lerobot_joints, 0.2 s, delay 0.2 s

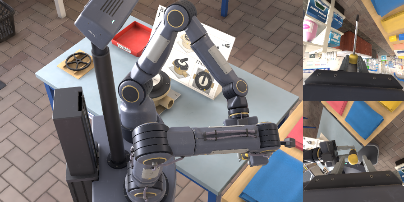R joints 4 5 5 99 7 76 0, 396 -187 369, 1 46 -89, -1 -89 -46, 56. L joints -22 34 7 108 63 35 64, 398 -146 298, 0 -86 -50, 100 -1 1, 26. Torso joints 566. Base. Camera 67 -1025 1540, 3 68 -73, 99 -10 -5
{"right_j1.pos": 4.2, "right_j2.pos": 4.7, "right_j3.pos": 5.3, "right_j4.pos": 98.6, "right_j5.pos": 6.9, "right_j6.pos": 76.0, "right_j7.pos": -0.2, "right_grip.pos": 51, "left_j1.pos": -22.4, "left_j2.pos": 33.9, "left_j3.pos": 6.8, "left_j4.pos": 108.3, "left_j5.pos": 63.0, "left_j6.pos": 35.1, "left_j7.pos": 64.3, "left_grip.pos": 24, "t1.pos": 566.3, "forward.pos": 0.0, "left.pos": 0.0, "turn_left.pos": 0.0}

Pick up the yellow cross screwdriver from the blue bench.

{"right_j1.pos": 3.6, "right_j2.pos": 7.1, "right_j3.pos": 5.7, "right_j4.pos": 105.1, "right_j5.pos": 7.2, "right_j6.pos": 66.8, "right_j7.pos": -0.6, "right_grip.pos": 51, "left_j1.pos": -22.4, "left_j2.pos": 33.9, "left_j3.pos": 6.8, "left_j4.pos": 108.3, "left_j5.pos": 63.0, "left_j6.pos": 35.1, "left_j7.pos": 64.2, "left_grip.pos": 0, "t1.pos": 566.3, "forward.pos": 0.0, "left.pos": 0.0, "turn_left.pos": 0.0}
